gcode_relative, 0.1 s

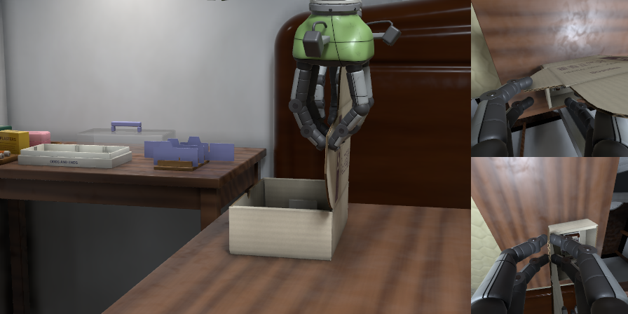R 529 71 167, -2 12 -99, -99 12 4, 0, tips 18 -9 147, 18 7 146, -18 8 147, -18 -7 147. L 505 313 168, 0 -21 -98, -14 -97 21, 53, tips 18 34 147, 18 -34 147, -18 -34 146, -18 34 147. Base. Camera 661 -846 286, -26 95 -16, 96 27 0

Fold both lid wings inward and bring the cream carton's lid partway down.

T1 G91 G1 X-4.6 Y1.9 Z-0.3 A-0.4 B0.4 C-7.9 S0.0
T1 M100 (thumb) 0.0 1.6 -1.6
T1 M100 (index) 0.0 -1.0 -1.1
T1 M100 (middle) 0.0 -2.2 -1.7
T1 M100 (ring) 0.0 1.7 -1.7
T2 G91 G1 X-4.0 Y-3.2 Z0.5 A-0.1 B1.2 C4.8 S52.3
